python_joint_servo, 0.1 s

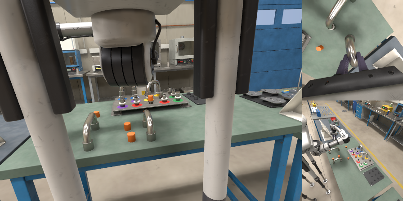R joints 16 109 -84 117 -71 87 45, 540 302 181, 1 0 -100, -83 56 0, 25. Torso joints 672. Base. Camera -145 14 313, 95 -14 -29, -17 -98 -6
arm.servo_j([0.279, 1.901, -1.463, 2.038, -1.235, 1.515, 0.789])
arm.gripper.move(0.025)
torso.move(0.672)
base.move(0.000, 0.000, 0.000)

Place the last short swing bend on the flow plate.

arm.servo_j([0.280, 1.902, -1.460, 2.038, -1.233, 1.516, 0.788])
arm.gripper.move(0.014)
base.move(0.000, -0.016, 0.000)
